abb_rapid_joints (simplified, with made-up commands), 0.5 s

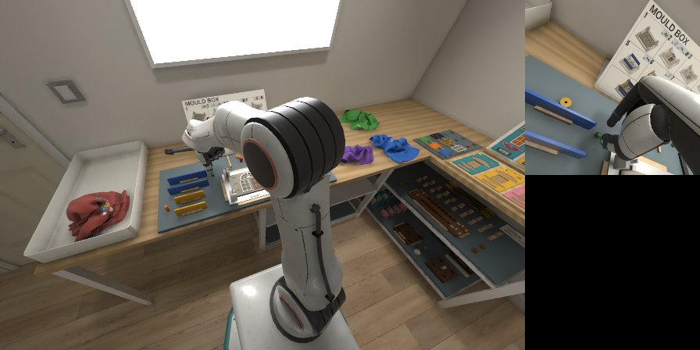R joints -18 13 109 -43 33 44, 656 155 81, 0 -1 -100, 99 -13 0, 6, tips 21 47 177, 22 85 178, 9 62 106, -14 57 94, -30 56 85. Torso joints 403. Base. Camera 16 130 669, 64 -23 -74, -34 -94 0
MoveAbsJ [-18.4,12.9,109.5,-43.3,32.6,44.5], v10, fine, tool0;
g_MoveTo 5.6;
Set_thumb [21.2,46.9,176.5];
Set_index [22.1,85.4,178.0];
Set_middle [8.9,62.2,105.7];
Set_ring [-13.9,57.0,93.7];
Set_little [-30.2,55.6,84.8];
Set_torso [403.0];
Set_base [0.0,0.0,0.0];

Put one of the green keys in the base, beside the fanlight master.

MoveAbsJ [-18.1,15.8,111.1,-47.0,27.9,51.3], v80, fine, tool0;
g_MoveTo 6.1;
Set_thumb [21.2,47.2,176.7];
Set_index [21.6,86.4,178.1];
Set_middle [8.7,62.0,105.9];
Set_little [-29.9,55.7,85.0];
Set_base [0.2,0.1,0.0];
